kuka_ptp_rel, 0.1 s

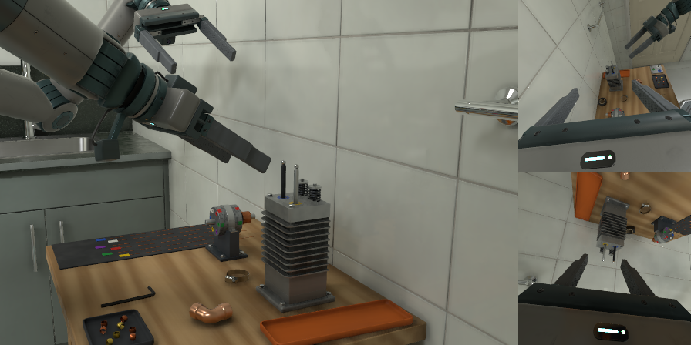R joints 105 1 -108 100 -141 39 -97, 628 283 259, 51 68 -53, -80 60 0, 80. L joints -19 70 67 108 109 -86 147, 459 575 397, 72 -44 -54, -61 -77 -17, 128. Torso joints 667. Camera 853 -468 403, -25 95 -21, 97 26 0

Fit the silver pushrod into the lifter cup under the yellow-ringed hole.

END
